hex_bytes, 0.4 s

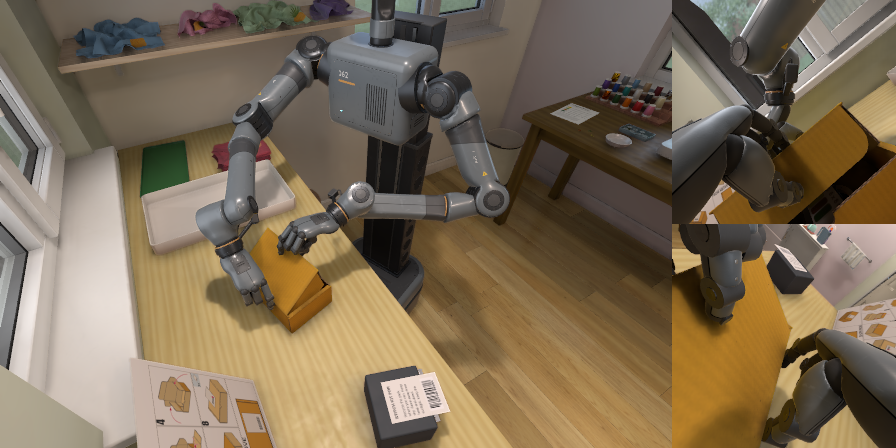R -210 720 505, -1 100 0, 60 0 -80, 46, tips 17 3 124, 27 89 125, 6 44 75, -13 40 67. L -125 653 589, -47 83 -30, 71 56 43, 22, tips 17 -19 124, 26 -72 125, 6 -44 75, -13 -40 66. Base. Camera 783, -1 69 73, 100 2 0

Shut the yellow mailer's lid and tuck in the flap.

8008008008008008008598008008008008008008008008008008008008038D58A67FF7A1767E7C8007F27F3802810801800800800800800800800800800
